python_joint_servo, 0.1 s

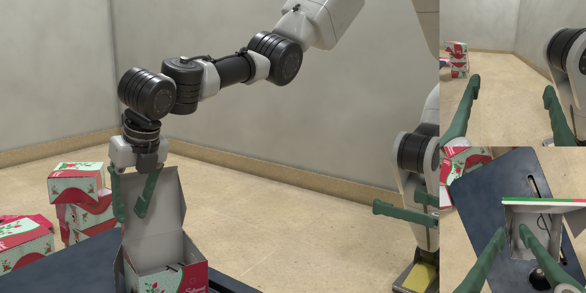R joints 85 15 -9 50 -5 -88 -74, 773 -477 402, 0 -29 -96, -97 23 -7, 26. L joints 86 17 -120 74 13 42 -144, 335 -103 377, -33 -94 -7, -94 34 -3, 124. Torso joints 113. Camera 1220 135 746, -73 -62 -28, -65 76 -1
right.servo_j([1.484, 0.259, -0.153, 0.876, -0.093, -1.544, -1.283])
right.gripper.move(0.026)
left.servo_j([1.508, 0.293, -2.093, 1.285, 0.225, 0.727, -2.522])
left.gripper.move(0.124)
torso.move(0.113)

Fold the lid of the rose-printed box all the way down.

right.servo_j([1.504, 0.256, -0.167, 0.840, -0.078, -1.541, -1.268])
left.servo_j([1.508, 0.293, -2.093, 1.284, 0.225, 0.728, -2.522])
